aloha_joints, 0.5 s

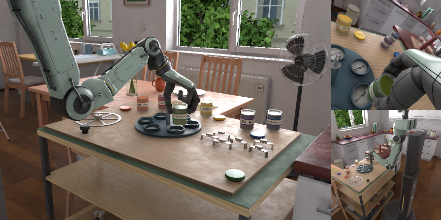R joints -2 10 109 -22 -89 33, 618 -48 121, 0 0 -100, 79 -61 0, 49, tips 20 21 149, 31 89 150, 8 90 150, -14 50 68. Torso joints 758. Base. Camera -305 -811 457, 71 65 -27, 67 -74 1
[-0.026, 0.181, 1.894, -0.389, -1.546, 0.581, 0.43, 0.020, 0.021, 0.149, 0.031, 0.089, 0.150, 0.008, 0.090, 0.150, -0.014, 0.050, 0.068, 0.758, 0.000, 0.000, 0.000]

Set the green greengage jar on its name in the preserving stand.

[-0.088, 0.197, 1.841, -0.430, -1.538, 0.659, 0.30, 0.021, 0.044, 0.144, 0.030, 0.078, 0.148, 0.008, 0.078, 0.146, -0.014, 0.051, 0.067, 0.758, 0.000, 0.000, 0.000]
